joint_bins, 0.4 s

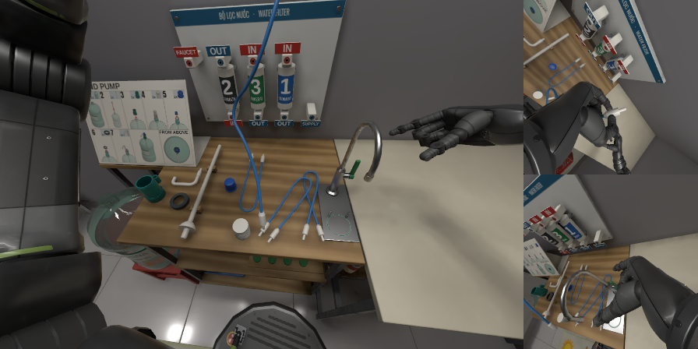R joints -39 121 53 101 -33 42 -145, 525 -158 245, -29 81 -52, 95 16 -28, 72, tips 15 -12 123, 15 106 124, 6 44 74, -10 40 66, -21 39 60. L joints 126 34 -59 85 93 -96 156, 556 95 485, 45 -84 -30, -34 -48 81, 2, tips 17 -34 107, 18 -56 109, 6 -45 63, -10 -42 56, -22 -42 51. Torso joints 181. Base. Head 18 39. Camera 176 25 481, 61 24 -75, 30 -95 -6

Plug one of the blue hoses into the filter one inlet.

128 128 128 128 128 128 128 190 128 128 128 128 128 128 128 128 128 128 128 128 128 128 128 131 126 130 126 125 128 133 0 128 128 128 128 128 128 128 128 128 128 128 128 128 128 128 128 128 128 128 128 128
